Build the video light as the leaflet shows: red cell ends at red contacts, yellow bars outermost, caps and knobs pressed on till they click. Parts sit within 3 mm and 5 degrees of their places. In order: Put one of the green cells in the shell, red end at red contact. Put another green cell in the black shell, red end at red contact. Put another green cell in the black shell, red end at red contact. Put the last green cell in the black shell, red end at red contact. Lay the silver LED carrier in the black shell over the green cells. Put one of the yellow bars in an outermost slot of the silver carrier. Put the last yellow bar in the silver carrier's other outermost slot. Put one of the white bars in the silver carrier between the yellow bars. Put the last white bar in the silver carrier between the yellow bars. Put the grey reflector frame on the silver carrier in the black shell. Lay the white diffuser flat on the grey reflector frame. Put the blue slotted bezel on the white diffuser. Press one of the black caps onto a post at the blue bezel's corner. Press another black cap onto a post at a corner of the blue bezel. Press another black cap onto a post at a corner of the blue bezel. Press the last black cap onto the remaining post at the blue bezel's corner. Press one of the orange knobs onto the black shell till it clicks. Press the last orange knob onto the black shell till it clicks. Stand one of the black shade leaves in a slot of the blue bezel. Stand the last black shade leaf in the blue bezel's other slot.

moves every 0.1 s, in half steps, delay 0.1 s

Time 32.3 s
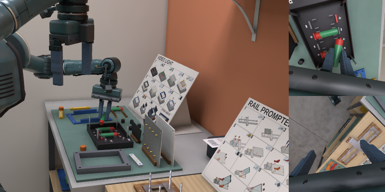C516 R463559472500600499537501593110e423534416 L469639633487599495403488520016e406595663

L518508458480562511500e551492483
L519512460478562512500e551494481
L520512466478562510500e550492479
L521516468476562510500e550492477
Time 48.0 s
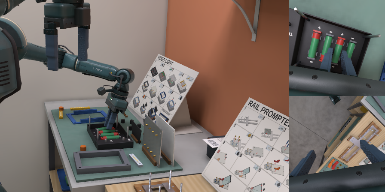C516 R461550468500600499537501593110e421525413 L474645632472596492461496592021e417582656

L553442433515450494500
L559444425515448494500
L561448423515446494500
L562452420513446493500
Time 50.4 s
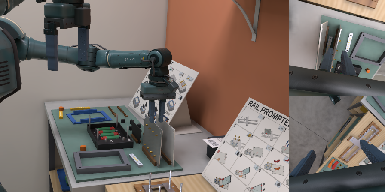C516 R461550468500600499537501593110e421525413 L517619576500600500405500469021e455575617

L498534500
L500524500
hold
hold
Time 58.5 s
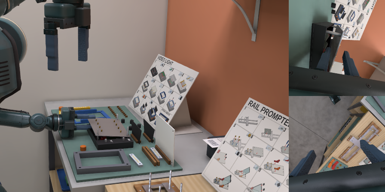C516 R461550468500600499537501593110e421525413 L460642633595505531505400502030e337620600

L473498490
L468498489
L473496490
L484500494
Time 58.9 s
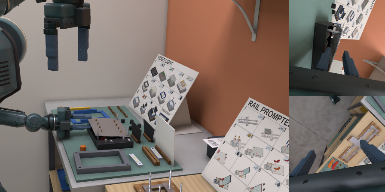C516 R461550468500600499537501593110e421525413 L455641632595505531505400502030e333617600

hold
L500500500
hold
L500496500
L500482500
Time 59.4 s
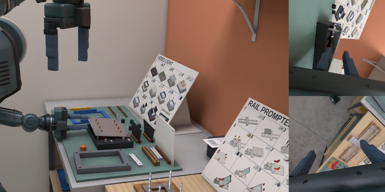C516 R461550468500600499537501593110e421525413 L453641631595505531505400502030e331615600

L500468502
L507464502
L514468505
L523480509
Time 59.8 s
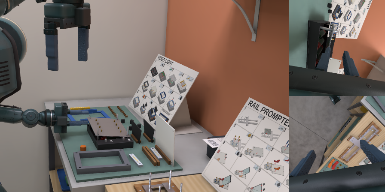C516 R461550468500600499537501593110e421525413 L454636631595505531505400502030e330615597

L527494510
L520508507
L507518502
L500520500
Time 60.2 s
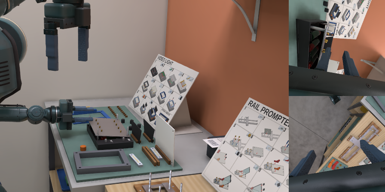C516 R461550468500600499537501593110e421525413 L459634633595505531505400502030e335620594

L500516500
L500510500
hold
hold
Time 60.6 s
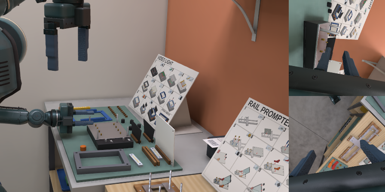C516 R461550468500600499537501593110e421525413 L459637633595505531505400502030e335619596

L500484500
L498468500499500502500
L490468501495504512500e500504452
L478480502487510524497e497500449
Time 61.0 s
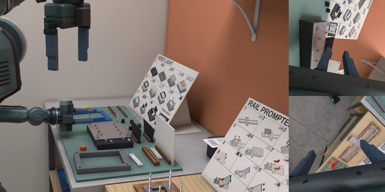C516 R461550468500600499537501593110e421525413 L458634633595506531505400503030e335620593

L454494507480516534500e485488473
L434502515476518543500e467470515
L422510526475518548500e454454561
L422514536475518550500e455444592
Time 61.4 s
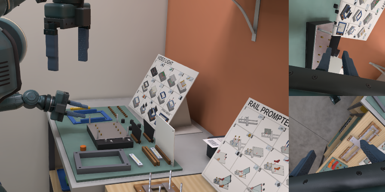C516 R461550468500600499537501593110e421525413 L450632635593530519528405514027e332617589

L426516550475518550500e478460592
L431518561475516550500e506486581
L436518574477516549500e528500586
L441518585477516549500e532482610
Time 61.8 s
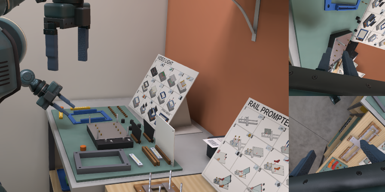C516 R461550468500600499537501593110e421525413 L434635644578563500561424523027e327609606

L450520595477514549500e536464625
L458522601479512549500e554468623
L466520603481512548500e567464617
L473520604481512546500
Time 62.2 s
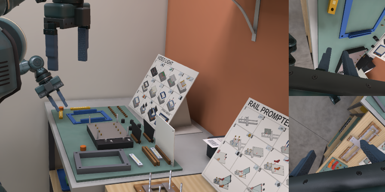C516 R461550468500600499537501593110e421525413 L422640666547586479587458526027e339603635

L479522598483512546500
L485522586484512543500
L489520561490508535500
L492516533494506526500e548458542
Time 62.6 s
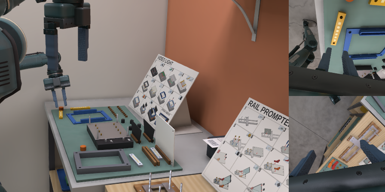C516 R461550468500600499537501593110e421525413 L418643683520592465597487521027e351593651

L495510514e522472521
hold
hold
hold
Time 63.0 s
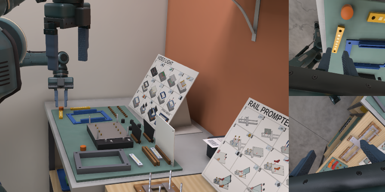C516 R461550468500600499537501593110e421525413 L417645688508592462598499519027e358587657

L500500500500500502497
hold
L498512499
L495534497502498500500
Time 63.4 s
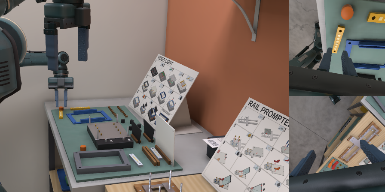C516 R461550468500600499537501593110e421525413 L417645688508592462598500519024e358587657

L495546497
L498544499
L500528500
L500512500
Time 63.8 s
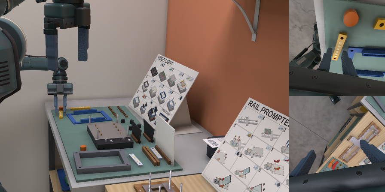C516 R461550468500600499537501593110e421525413 L416653687508593463598499520024e358589656

hold
hold
L500500500500500500476
hold
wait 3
